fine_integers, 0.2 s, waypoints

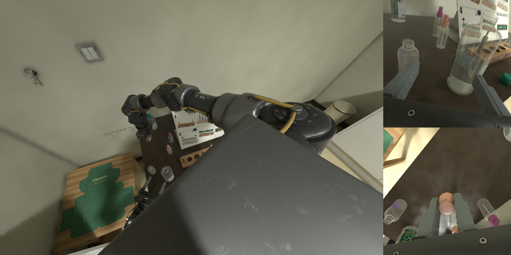R 599 -149 152, 0 1 -100, 56 -83 0, 22. L 372 -29 69, 46 -86 -23, -88 -47 0, 83. Base. Head -44 54. Camera 102 -51 863, 42 -40 -81, -70 -72 0
59880,-14883,15152,-30022,-9114,-59,2206,37161,-2892,6914,17648,-10599,14067,8272,0,0,0,-7706,9496

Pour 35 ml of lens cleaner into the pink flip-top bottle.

59886,-14810,15183,-30011,-9170,-65,1307,33434,-4922,7890,17615,-10488,14077,8272,1,-1,1,-7682,9490
